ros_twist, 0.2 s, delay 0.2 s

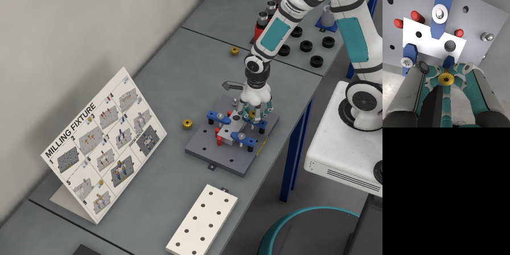R 404 -27 101, 0 0 -100, -64 -77 0, 27, tips 0 -21 145, 21 -6 146, 13 17 145, -12 18 145, -20 -7 145. Base. Camera 18 1176 1497, 30 -58 -76, -90 -44 -2

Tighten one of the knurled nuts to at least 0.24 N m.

twist: {linear: {x: 0.000, y: 0.000, z: 0.000}, angular: {x: 0.00, y: 0.00, z: -0.51}}
gripper: {position: 0.030}
thumb: {thumb_x: 0.000, thumb_y: -0.006, thumb_z: -0.003}
index: {index_x: 0.000, index_y: 0.000, index_z: 0.000}
middle: {middle_x: 0.007, middle_y: 0.002, middle_z: -0.002}
ring: {ring_x: 0.000, ring_y: 0.008, ring_z: -0.002}
little: {little_x: 0.000, little_y: 0.000, little_z: 0.000}
cmd_vel: {linear: {x: 0.000, y: 0.000}, angular: {z: 0.00}}
